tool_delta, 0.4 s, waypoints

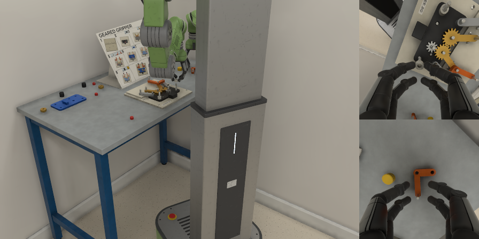R 74 730 1987, 0 100 0, 100 0 -3, 37, tips 18 -26 147, 18 27 147, -18 26 147, -18 -26 147. L -16 699 1713, 0 100 0, -97 0 25, 15, tips 19 16 147, 18 -15 146, -18 -12 146, -18 12 145. Base. Camera 776, 0 48 88, 100 1 0

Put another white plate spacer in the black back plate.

R500499500500500501499t500500500i500500500m500500500r500500500 L502500507500500500485t500499499i501503499m500500499r500500500 B500499500
